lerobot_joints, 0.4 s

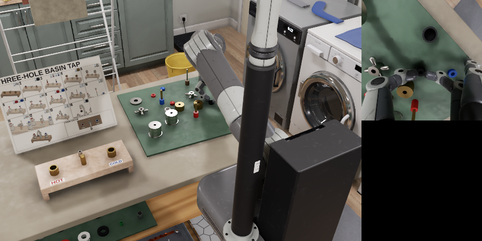R joints -4 64 -41 70 22 72 86, 710 -214 23, 0 0 -100, -84 -55 0, 13, tips 0 -21 158, 30 108 170, 0 16 160, -30 106 171. Torso joints 814. Base. Camera -552 558 1054, 71 -35 -61, -45 -89 -2
{"j1.pos": -4.2, "j2.pos": 63.7, "j3.pos": -41.2, "j4.pos": 70.0, "j5.pos": 22.5, "j6.pos": 71.9, "j7.pos": 86.0, "grip.pos": 9, "thumb_x.pos": 0.0, "thumb_y.pos": -21.0, "thumb_z.pos": 158.4, "index_x.pos": 30.3, "index_y.pos": 107.8, "index_z.pos": 170.1, "middle_x.pos": 0.0, "middle_y.pos": 15.7, "middle_z.pos": 160.3, "ring_x.pos": -30.3, "ring_y.pos": 106.4, "ring_z.pos": 170.6, "t1.pos": 813.7, "forward.pos": 0.0, "left.pos": 0.0, "turn_left.pos": 0.0}

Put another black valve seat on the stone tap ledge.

{"j1.pos": -8.7, "j2.pos": 57.9, "j3.pos": -43.7, "j4.pos": 74.6, "j5.pos": 20.2, "j6.pos": 74.4, "j7.pos": 84.2, "grip.pos": 0, "thumb_x.pos": 0.0, "thumb_y.pos": -9.2, "thumb_z.pos": 152.0, "index_x.pos": 30.3, "index_y.pos": 100.0, "index_z.pos": 174.0, "middle_x.pos": 0.0, "middle_y.pos": -2.2, "middle_z.pos": 150.1, "ring_x.pos": -30.3, "ring_y.pos": 96.6, "ring_z.pos": 175.4, "t1.pos": 813.2, "forward.pos": 0.1, "left.pos": 0.0, "turn_left.pos": 0.0}
